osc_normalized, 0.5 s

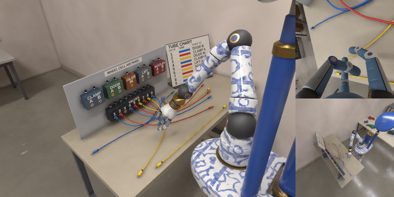R 475 52 107, 44 40 -80, -60 -53 -60, 31, tips 0 28 102, 18 10 147, -18 11 147. Base. Camera -171 672 814, 65 -57 -51, -70 -71 -9

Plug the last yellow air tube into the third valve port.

[-0.358, 0.169, -0.081, 0.045, -0.041, 0.570, 0.57, 0.000, 0.000, 0.000, 0.000, 0.000, 0.000, 0.000, 0.000, 0.000, 0.000, 0.000, 0.000]
